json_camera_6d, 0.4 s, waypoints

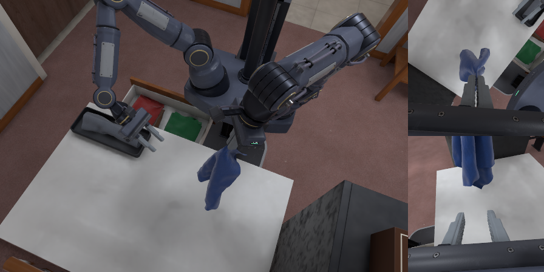R -163 26 994, 68 66 33, -52 75 -42, 37. L 70 18 718, -24 49 84, -16 -87 46, 3. Base. Camera 1940, 5 -47 -88
{"right": {"position": [-0.163, 0.026, 0.994], "rotation": [0.521, -0.117, -0.845, -0.515, 0.746, -0.421], "gripper": 0.037}, "left": {"position": [0.070, 0.018, 0.718], "rotation": [-0.957, 0.017, -0.289, -0.155, -0.873, 0.462], "gripper": 0.003}, "base": [0.000, 0.000, 0.000]}

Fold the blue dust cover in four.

{"right": {"position": [-0.159, 0.031, 0.997], "rotation": [0.511, -0.145, -0.847, -0.491, 0.760, -0.426], "gripper": 0.037}, "left": {"position": [0.073, 0.014, 0.720], "rotation": [-0.973, -0.164, -0.164, 0.063, -0.868, 0.492], "gripper": 0.005}, "base": [0.000, 0.000, 0.000]}
